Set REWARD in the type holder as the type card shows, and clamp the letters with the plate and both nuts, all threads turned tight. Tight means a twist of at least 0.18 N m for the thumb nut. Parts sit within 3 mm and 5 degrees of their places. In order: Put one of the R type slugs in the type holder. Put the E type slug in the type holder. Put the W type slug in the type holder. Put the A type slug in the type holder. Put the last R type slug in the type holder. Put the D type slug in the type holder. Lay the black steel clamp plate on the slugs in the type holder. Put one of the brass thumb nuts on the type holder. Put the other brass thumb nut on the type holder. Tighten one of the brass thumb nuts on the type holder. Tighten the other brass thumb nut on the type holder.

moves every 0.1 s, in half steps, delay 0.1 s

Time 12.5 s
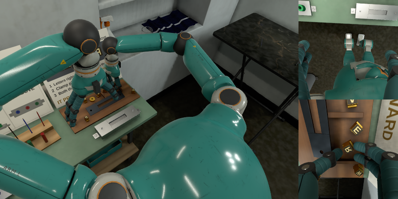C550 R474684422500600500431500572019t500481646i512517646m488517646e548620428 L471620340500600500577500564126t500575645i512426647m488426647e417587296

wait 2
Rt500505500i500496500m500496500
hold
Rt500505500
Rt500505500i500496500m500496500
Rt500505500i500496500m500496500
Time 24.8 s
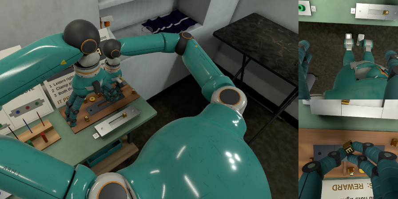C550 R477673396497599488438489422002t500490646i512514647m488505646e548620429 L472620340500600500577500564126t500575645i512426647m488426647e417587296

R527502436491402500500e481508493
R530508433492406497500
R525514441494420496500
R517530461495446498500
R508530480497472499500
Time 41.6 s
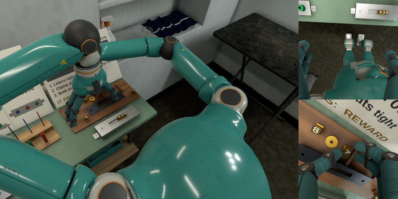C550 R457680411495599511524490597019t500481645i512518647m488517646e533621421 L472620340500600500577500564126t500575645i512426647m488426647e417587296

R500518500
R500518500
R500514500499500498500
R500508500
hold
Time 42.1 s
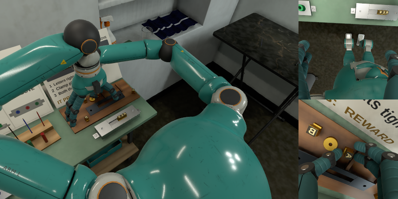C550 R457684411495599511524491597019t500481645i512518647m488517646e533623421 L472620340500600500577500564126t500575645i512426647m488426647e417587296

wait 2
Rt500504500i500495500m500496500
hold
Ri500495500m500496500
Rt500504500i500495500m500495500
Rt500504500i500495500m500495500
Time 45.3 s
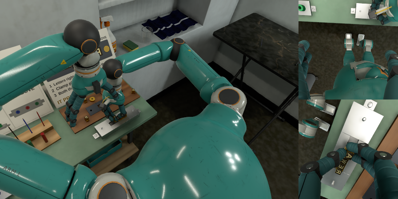C550 R481678372501598483408508538003t500488645i512505645m488512647e542625426 L472620340500600500577500564126t500575645i512426647m488426647e417587296

R504506505
hold
R500504500
R500506500
hold
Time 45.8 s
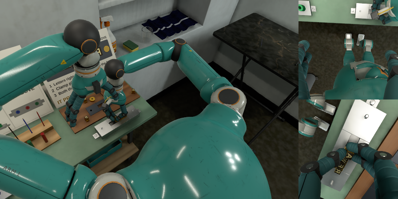C550 R482679373500598482407507535003t500488645i512505645m488512647e543626426 L472620340500600500577500564126t500575645i512426647m488426647e417587296

R498502501501500502500
R500500500504500505500
R502500499508500507500
R501500497514500511500
R504502494518500514500
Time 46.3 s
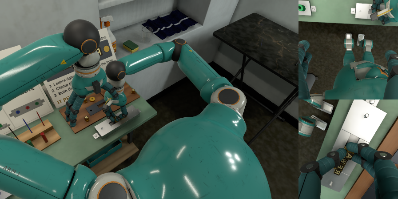C550 R482680373497599485406503535003t500488645i512505645m488512647e544626427 L472620340500600500577500564126t500575645i512426647m488426647e417587296

R506504495516500515500
R506506499514500511500
R505506502
R504504500504500503500t500503499m500493497
R503504501
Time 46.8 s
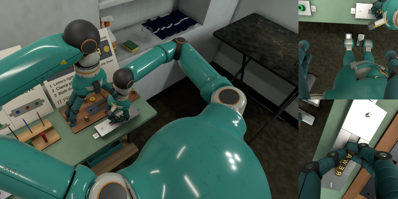C550 R483681373487599498407489535003t500488645i512505645m488512647e544625427 L472620340500600500577500564126t500575645i512426647m488426647e417587296

hold
R500502500
hold
hold
Rt500502499m500496499
Rt500501500m500499500
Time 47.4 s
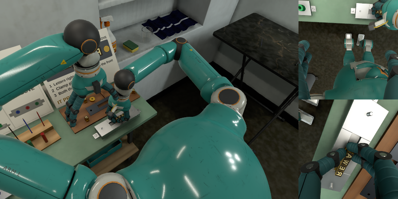C550 R484681373487599498407488535003t500488645i512505645m488512646e544625427 L472620340500600500577500564126t500575645i512426647m488426647e417587296

Rt500499500i500501500m500501500
Rt500497500i500503500m500502500
Rt500496500i500504500m500503499
hold
Rt500497500
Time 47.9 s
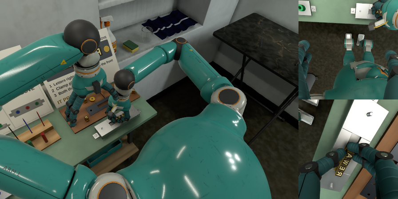C550 R484681373487599498407488534007t500487645i512507645m488514647e544625427 L472620340500600500577500564126t500575645i512426647m488426647e417587296

Rm500499500
R500494500500498500500t500497500m500499500 L496498495
R496474500500494500500t500498501 L485496478
R482458500499482498500t500500501i500504501 L471492458
R452466496501452497500i500505501 L456488439
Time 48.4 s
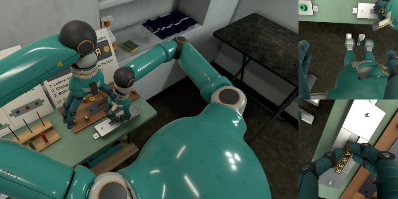C550 R483678373487599498406488531012t500483645i512509645m488515646e544624427 L469620337500600500577500564126t500575645i512426647m488426647e416587293

R426482493502424495500t500501500i500505501e444490471 L445484427
R417494493504408494500e433494461 L439484418
R421498493505404496500e435498458 L438484417
R430500493505408497500e442500457 L444484425
R437500494504414500500e446498457 L450484433e522504397
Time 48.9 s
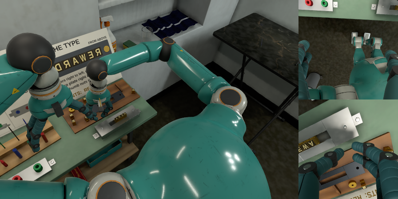C550 R464674372496600494409493459013t500484645i512514646m488515646e530621419 L454616317500600500577500564126t500575645i512426647m488426647e413592268

R447502496504426500500 L463488451e528492416
R458500496504440500500 L477492466e523492442
R463500496504450500500 L483496479e518494463
R463500498503452501500 L485496483e516494468
R449502495504438503500 L490498487e512496479
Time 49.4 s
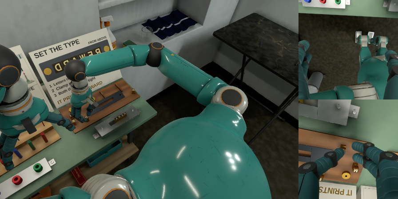C550 R451674371500600496448497415013t500484645i512514646m488515646e518621408 L446613306500600500577500564126t500575645i512426647m488426647e419591248

R430506493506422504500
R437518493505432502500 L499500498
R458528496504454503500
R479526499502476504500
hold
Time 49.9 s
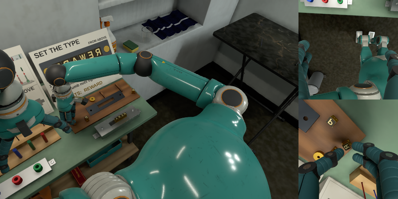C550 R438678369500600499498499400013t500484645i512514646m488515646e508622395 L445613305500600500577500564126t500575645i512426647m488426647e420591245

hold
R500500500500500500500
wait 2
R500502500
R499508503502502499500
R497512504
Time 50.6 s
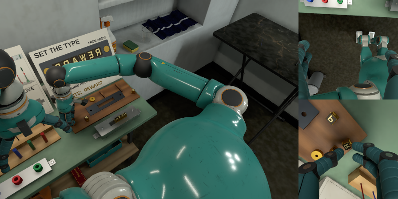C550 R437679370500600500500500400013t500484645i512514646m488515646e508623395 L445613305500600500577500564126t500575645i512426647m488426647e420591245

R499512503500502500500
R501510502
R501512502
R498512501
R498512501
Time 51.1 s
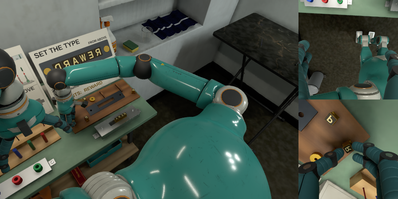C550 R437683370500600500499500400013t500484645i512514646m488515646e507625395 L445613305500600500577500564126t500575645i512426647m488426647e420591245

R500508500
R500506500
hold
hold
Rt500501500
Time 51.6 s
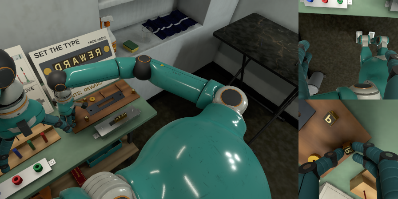C550 R437684370500600500499500400013t500484645i512514646m488515646e507626394 L445613305500600500577500564126t500575645i512426647m488426647e420591245

Rt500505500i500496500m500496500
hold
Rt500505500m500496500
Rt500499500i500501500m500496500
Rt500499500m500496500
Rm500496501
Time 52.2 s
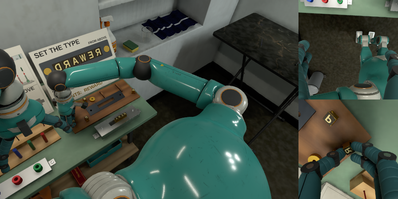C550 R437684370500600500499500400007t500488646i512513647m488511646e507626394 L445613305500600500577500564126t500575645i512426647m488426647e420591245

Rm500495500
Rt500502500i500499500m500500499
Rt500505498i500497499m500498498
Ri500496499
R502484499t500505498
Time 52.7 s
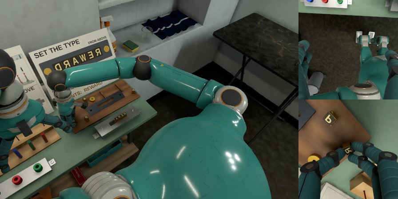C550 R437684370500600500499500400005t500488646i512513647m488506646e507626394 L445613305500600500577500564126t500575645i512426647m488426647e420591245

R504458500499498498500t500503499i500496499
R528444502495492498500e515468526
R566446504491486495500i500495498
R598462506488482493500
R614484506487480491500
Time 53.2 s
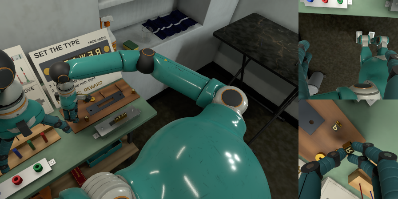C550 R444675370502600497504497400003t500489645i512513647m488506645e512621401 L445613305500600500577500564126t500575645i512426647m488426647e420591245

R618500506486480489500
R618506506486480489500e570514564
R597516505489484492500
R563532503493490495500 L500500500
R530532499496494495500
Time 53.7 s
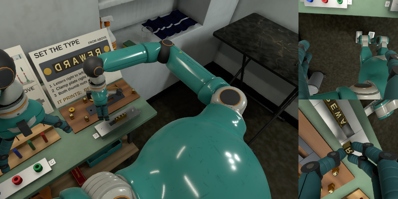C550 R473674371510599487521485403003t500489645i512513646m488506645e530624419 L445613305500600500577500564126t500575645i512426647m488426647e420591245

R511516499
hold
hold
hold
R501502502498502496500
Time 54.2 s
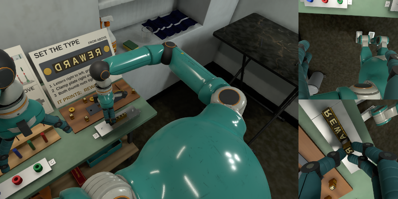C550 R477678371512598486523483404003t500489645i512513646m488506645e533627421 L445613305500600500577500564126t500575645i512426647m488426647e420591245

R503506505497506493500
R503508507494508492500
R503508505494508492500
hold
R500504500
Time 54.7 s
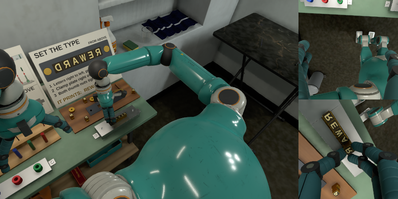C550 R478680373517597481516478404003t500489645i512513646m488506645e533629421 L445613305500600500577500564126t500575645i512426647m488426647e420591245

R500504500
R500504500
R498502501501500502500
R500502500504500505500
R500500500508500507500
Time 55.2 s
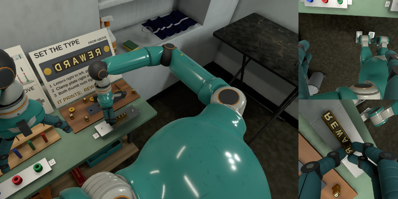C550 R478680373517597481516479404003t500489645i512513646m488506645e533629421 L445613305500600500577500564126t500575645i512426647m488426647e420591245

R502498499511500510500
R503500496516500515500
R505502496518500514500
R505502497514500511500
R506504499508500507500
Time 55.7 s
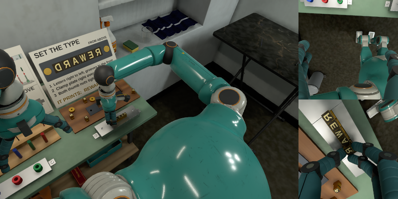C550 R479681372506600494518493402003t500489645i512513646m488506645e534627421 L445613305500600500577500564126t500575645i512426647m488426647e420591245

R505506502
R504506503
R503504501
hold
hold
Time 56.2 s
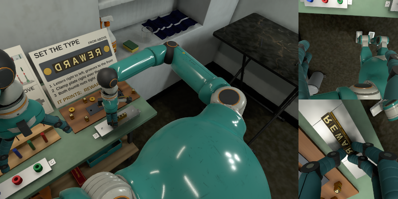C550 R479682372504600496518496402003t500489645i512513646m488506645e535627422 L445613305500600500577500564126t500575645i512426647m488426647e420591245

hold
Rt500501500i500497499
Rt500499500i500499500
Rt500498500i500502500m500502500
Rt500497500i500503500m500503500
Rt500496500i500504499m500505500
Rt500493501i500505500m500508501
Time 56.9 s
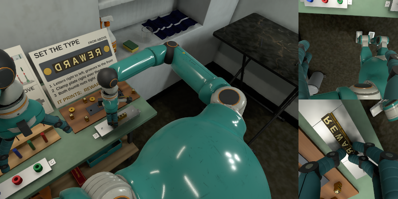C550 R480682372504600496518496402007t500488645i512516647m488507645e535627422 L445613305500600500577500564126t500575645i512426647m488426647e420591245

Rt500493501i500502500m500508501
Rt500493501m500507501
Rt500494501i500499500
Rt500494501
R501488502501504502500
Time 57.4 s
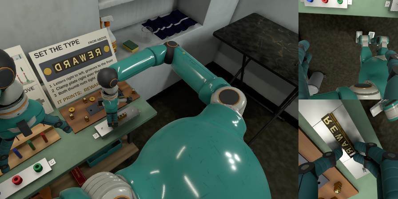C550 R480682372504600496518496402019t500481645i512518646m488516646e535627422 L445613305500600500577500564126t500575645i512426647m488426647e420591245

R502464508501510502500m500501500
R511456528502532499500t500501500e525468515
R525470561502564499500t500503500e553472528
R534486581503592501500
R538496584503604501500t500502500
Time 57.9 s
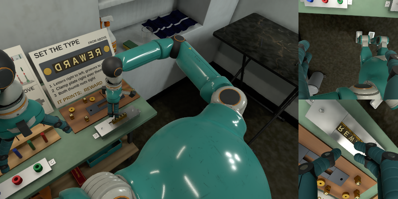C550 R483674381502600497484497401021t500480646i512518646m488517646e541622425 L445613305500600500577500564126t500575645i512426647m488426647e420591245

R534500581502608499500
R533500578502608499500t500501500e568490521
R532500576502608499500e563488516
R534500577504608498500e559488512
R536502580503608496500e555492509
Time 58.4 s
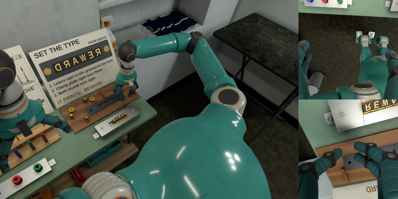C550 R492674403499600498408498460019t500481646i512518646m488517646e560620432 L445613305500600500577500564126t500575645i512426647m488426647e420591245

R536504585501604497500e556490506
R531514574501586497500
R522526551502560499500
R514530529502534499500
hold
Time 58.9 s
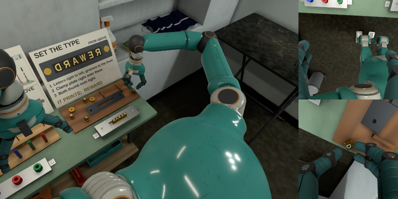C550 R500678420500600500406500535019t500481646i512518646m488517646e573619434 L445613305500600500577500564126t500575645i512426647m488426647e420591245

R499502503
hold
hold
R499512498500498500500
R498522496500496500500
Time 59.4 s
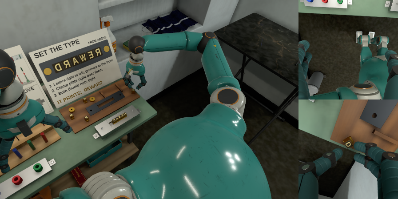C550 R500679421500600500407500537019t500481646i512518646m488517646e574620434 L445613305500600500577500564126t500575645i512426647m488426647e420591245

R498524496
R498518501
R500512500
R500508500
hold
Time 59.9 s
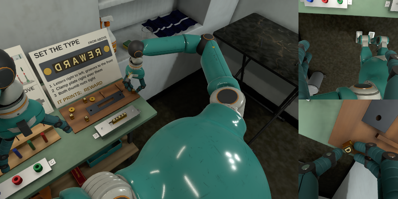C550 R500684421500600500407500536019t500481646i512518646m488517646e574622434 L445613305500600500577500564126t500575645i512426647m488426647e420591245

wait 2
Rt500505500i500496500m500496500
hold
Rt500506500i500495500m500496500
Rt500506500i500495500m500496500
Rt500505500i500495500m500496500
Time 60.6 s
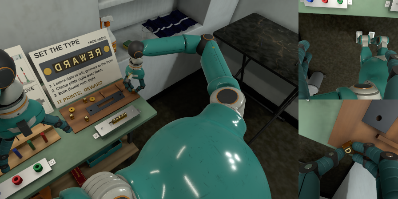C550 R500684421500600500407500536011t500486646i512514646m488514646e574622434 L445613305500600500577500564126t500575645i512426647m488426647e420591245

Rt500501500i500499500m500496500
Ri500500499m500496500
Ri500500499m500496500
Rt500500499m500496500
Rm500495500
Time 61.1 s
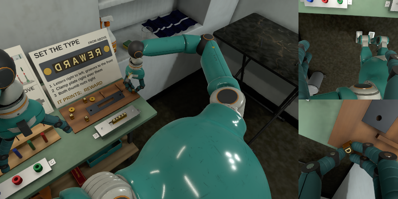C550 R500684421500600500407500536007t500487646i512514647m488509646e574622434 L445613305500600500577500564126t500575645i512426647m488426647e420591245

Rt500504498i500498499m500499499
Rt500506498i500497499m500499499
R500488500500496500500
R499464498500490500500i500496499
R491448482499474503500t500503499
